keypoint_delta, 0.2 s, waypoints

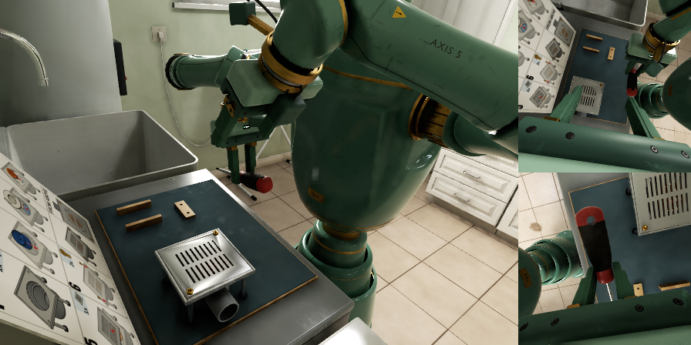R -7 341 598, 12 98 -18, -81 -1 -59, 27. L -8 179 440, -34 83 45, 81 1 59, 70. Base. Camera 499, 4 48 87, 100 -8 0

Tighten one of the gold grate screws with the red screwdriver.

R477487486506484447548485477 L500500500 B500500500
